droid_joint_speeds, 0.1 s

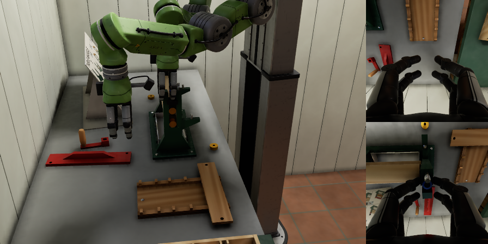R joints -59 -18 56 74 124 140 101, 293 133 224, 6 3 -100, 12 99 4, 19, tips 19 -18 147, 18 17 148, -18 22 147, -18 -24 147. L joints 25 -16 78 45 128 136 5, 461 380 253, -1 1 -100, 15 99 1, 26, tips 19 22 145, 18 -20 145, -18 -20 145, -18 19 145. Torso joints 835. Base. Camera 512 1268 763, -20 -85 -49, -97 24 -1

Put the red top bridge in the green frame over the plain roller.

[0.00, 0.00, 0.00, 0.00, 0.00, 0.00, 0.00, 0.75, 0.000, -0.025, 0.000, 0.000, 0.029, -0.005, 0.000, 0.000, 0.000, 0.000, 0.000, 0.000, -0.49, -0.11, -0.42, 0.35, 0.22, -0.30, 0.67, 0.73, 0.000, 0.000, 0.000, 0.000, 0.000, 0.000, 0.000, 0.000, 0.000, 0.000, 0.012, 0.002, 0.000, 0.000, 0.000, 0.00]
